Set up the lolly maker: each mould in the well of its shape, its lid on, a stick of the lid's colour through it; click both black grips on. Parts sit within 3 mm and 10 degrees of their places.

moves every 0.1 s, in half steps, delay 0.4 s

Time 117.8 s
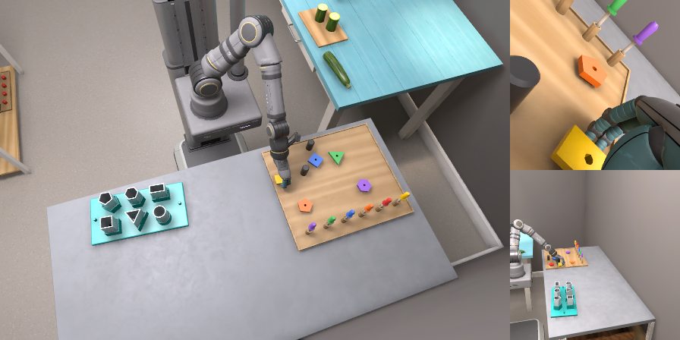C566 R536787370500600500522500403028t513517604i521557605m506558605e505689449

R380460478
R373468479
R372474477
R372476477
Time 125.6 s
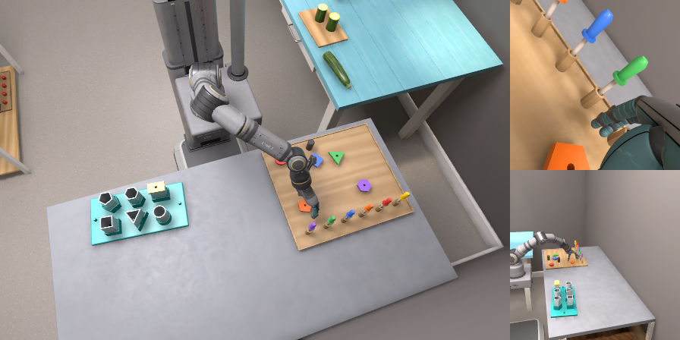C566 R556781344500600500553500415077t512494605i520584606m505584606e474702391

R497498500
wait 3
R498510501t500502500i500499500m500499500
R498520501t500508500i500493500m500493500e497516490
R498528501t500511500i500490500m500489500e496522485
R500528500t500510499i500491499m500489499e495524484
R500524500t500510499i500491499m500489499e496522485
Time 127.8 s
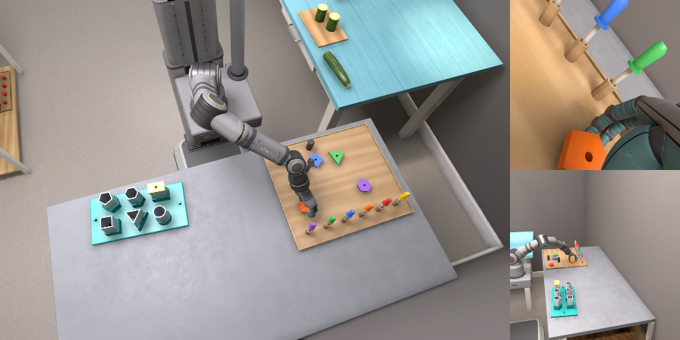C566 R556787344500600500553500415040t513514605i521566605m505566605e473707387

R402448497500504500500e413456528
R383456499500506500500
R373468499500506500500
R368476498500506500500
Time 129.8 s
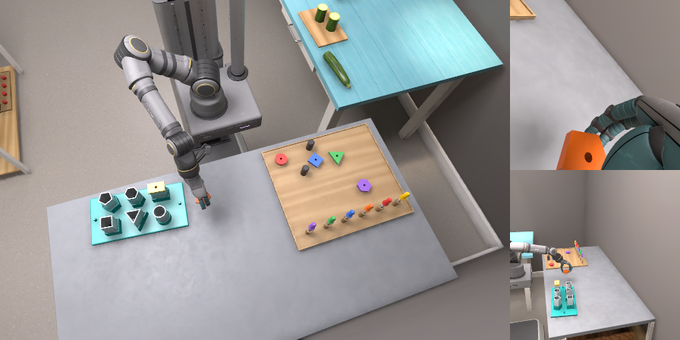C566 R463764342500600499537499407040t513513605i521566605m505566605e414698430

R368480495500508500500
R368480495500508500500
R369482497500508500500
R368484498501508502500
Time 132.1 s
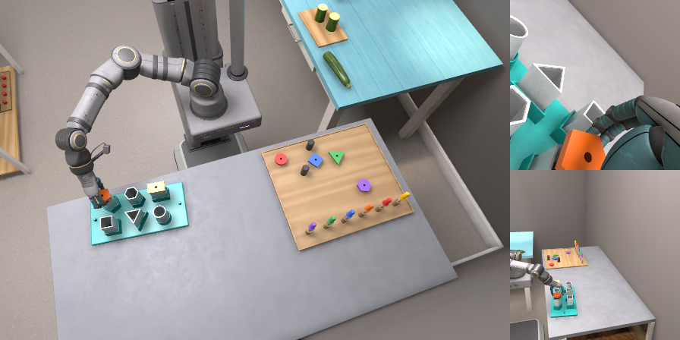C566 R385763340500600499523499403040t515513605i520566605m505565605e401718439

hold
R501506502
R500512503503498500500
R500518503
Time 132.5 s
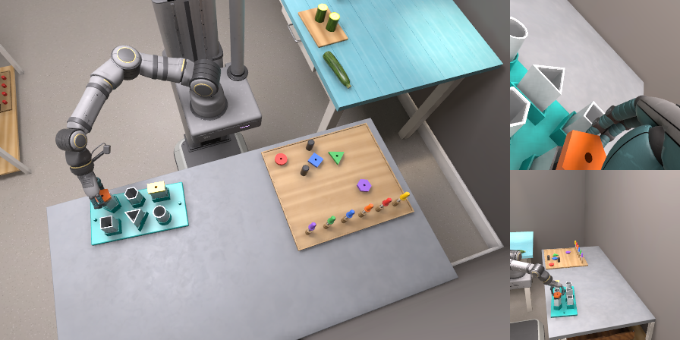C566 R385763340500600499523499403040t513513605i520566605m505565605e401717439

R501518502e500498497
R500518500e502494499
R500516500e502492496
R502516499e502496499
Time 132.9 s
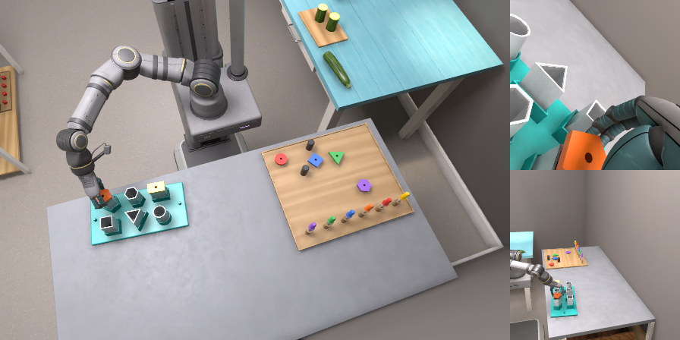C566 R385764340500600500523500403040t513513605i520566605m505565605e401718439

R502518499
R502514499
hold
R502508499
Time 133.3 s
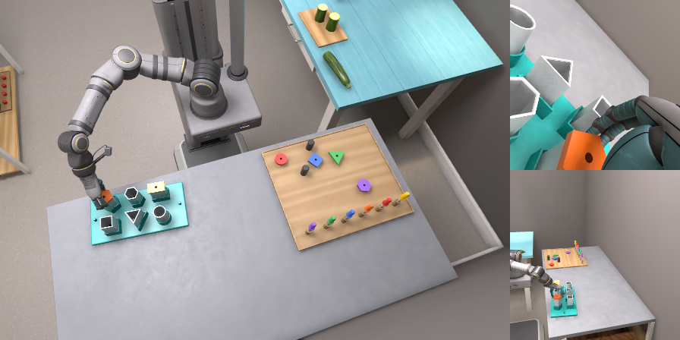C566 R385767340500600500524500403040t513513605i520566605m505565605e401717439

R500504500
R500502500
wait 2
R502502499t502529491i498485497m500486496
R502500499t500510498i499495499m500495499
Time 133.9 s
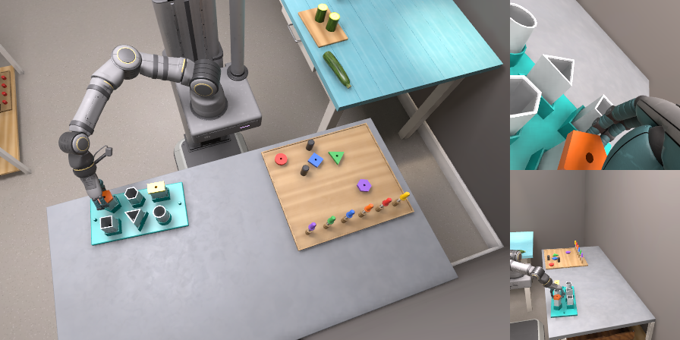C566 R385767341500600500524500403040t512513604i520566605m504565605e401717439

Rt500499500i500501500m500501500
R500496500t500499500i500501500
R500484500t500499500i500502500m500502500
R504466499t500499500i500502500m500502500
R524446505t500495500i500506500m500506500
R548434514t501489499i500511500m501511500
R578438523t501487500i500514500m501515500
R603450532500498500500t501488500i500512500m501512500
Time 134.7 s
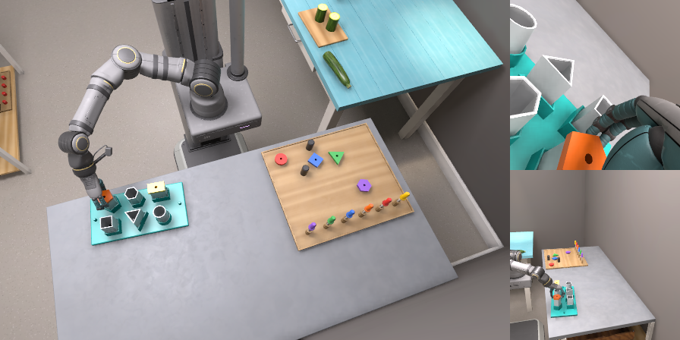C566 R385767341500600501524500403045t512510604i520568605m504567605e402716439

R619466537t500494500i500506500m500506500
R626478540i500499500m500501500
R626486540502498499500i500498500
R626490540502496499500e536462543
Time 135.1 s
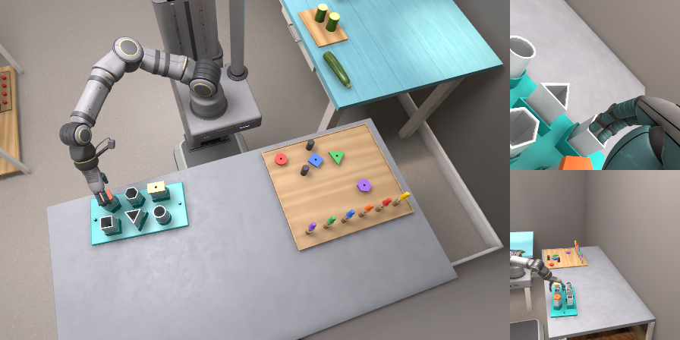C566 R392757343500600500524500403066t513501604i520579605m505579605e404710442

R626494540e535468539
R629496540
R629498540500496497500
R628498538
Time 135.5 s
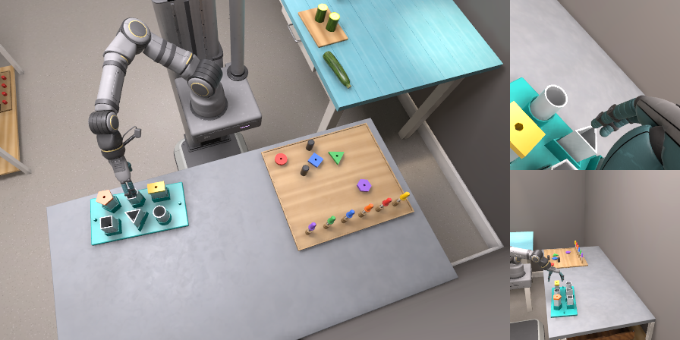C566 R413752350499600500525500403076t513495604i520584606m505584605e411700452

R626498540
R626496540500498500500e536474518
R626498540e533478513
R625498538500496500500e530480507
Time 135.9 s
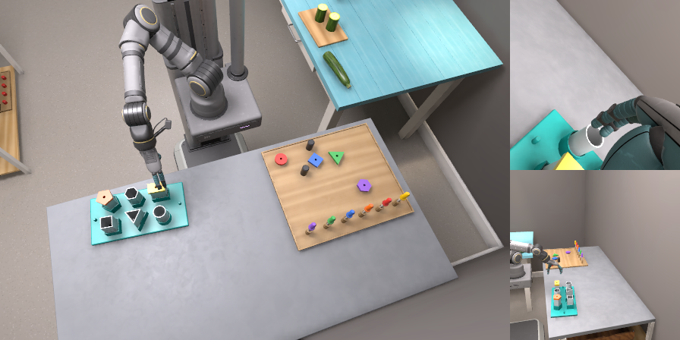C566 R435751357499600500526500403077t513495604i520584605m505584605e418693459

R626500540
R626500540500496497500
R626504540
R626506540
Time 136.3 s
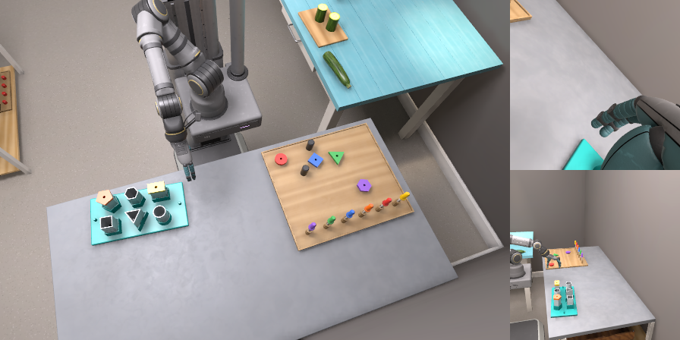C566 R460750365499600500527500404077t513495604i520584605m505584605e427687462

R628510538502496499500
R628514538e549468465
R626520537e556468462
R625524538e567470459
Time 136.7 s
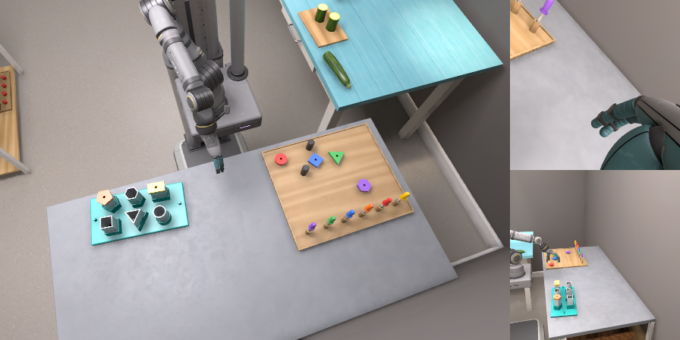C566 R479750372499600500529500404077t513495604i520584605m505584605e432684462

R622534538499496498500e578472458
R618544536
R611560533500496497500
R602574531
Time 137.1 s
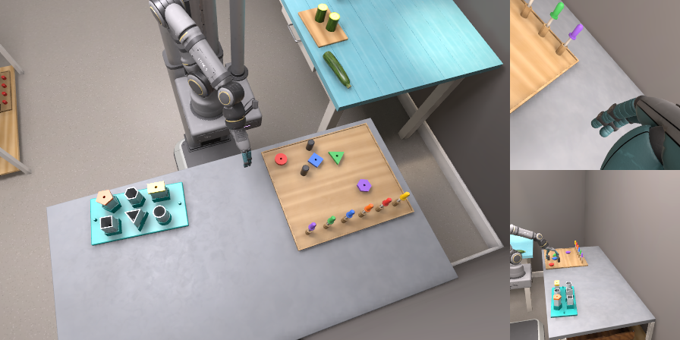C566 R501753379499600501530501405077t513495604i520584605m505584605e442678457

R582588525
R560594519500498497500
R536582510
R516562505
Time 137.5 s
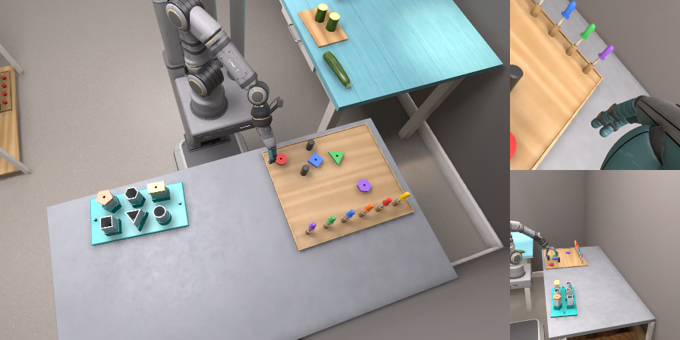C566 R525762387499600500532500405077t513495604i520584605m505584605e461673446

R506534501
hold
hold
R498500497
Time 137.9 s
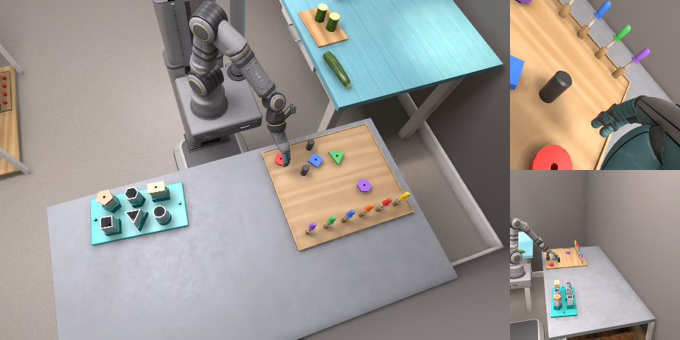C566 R535778390499600500533500406077t513495604i520584605m505584605e475675437

hold
hold
hold
hold
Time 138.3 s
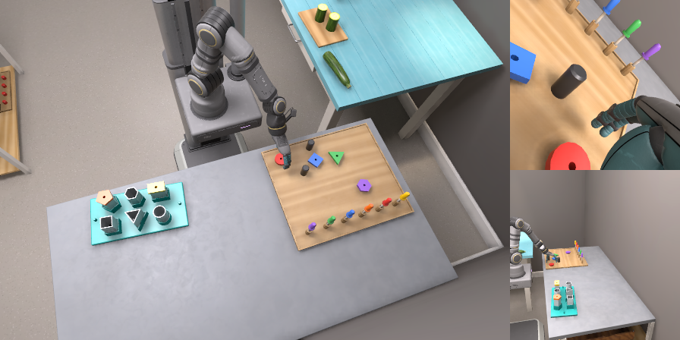C566 R535781390500600500533500406077t513495604i520584605m505584605e476675436

hold
R496500498
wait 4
R502510499t500506500i500494500m500495500
R503520500t500512500i500489500m500489500
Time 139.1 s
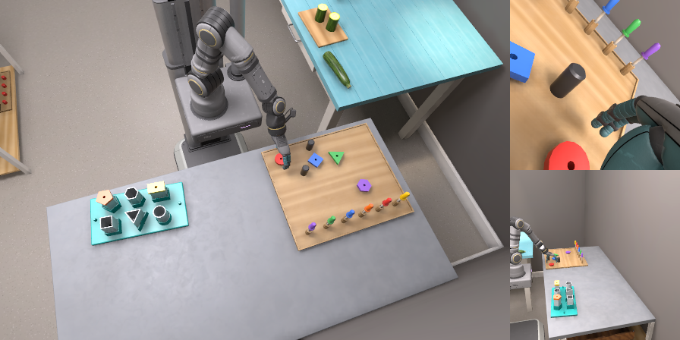C566 R535781390500600500533500406077t513495604i520584605m505584605e476675436

R503530500t500512500i500489500m500488500
R500530500t500512500i500489500m500488500
R499526498t500513500i500488500m500488500
R499518498t500512500i500488500m500488500
R499510498t500505500i500498500m500498500
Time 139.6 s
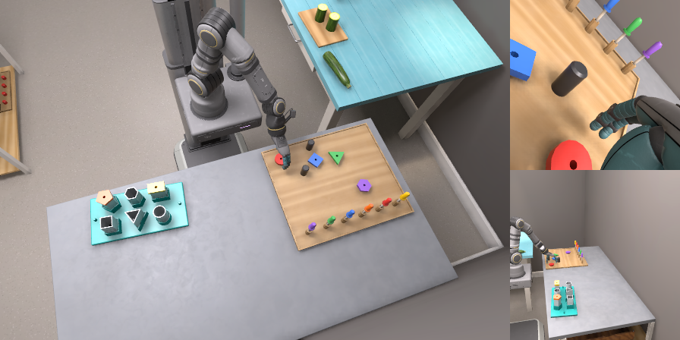C566 R535782390500600500533500406065t513501605i520578606m505579605e478675435

Rt502520496i499494498m500493497
Rt503534490i498487497m500486495
Rt503537487i498483496m500483494
Rt503537487i498480496m499480494
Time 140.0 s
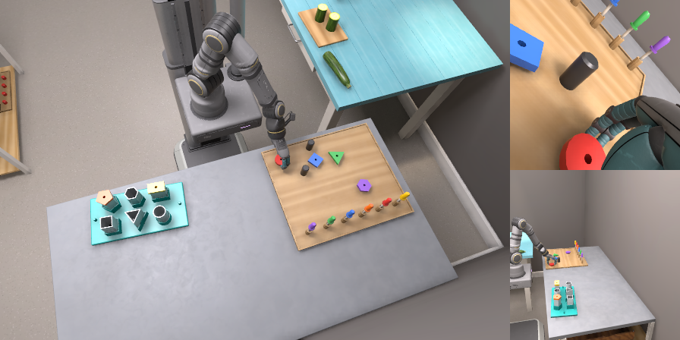C566 R535787390500600500533500406042t512511605i520565606m505566606e481677432

hold
hold
R499500498
R499488498
R495470496
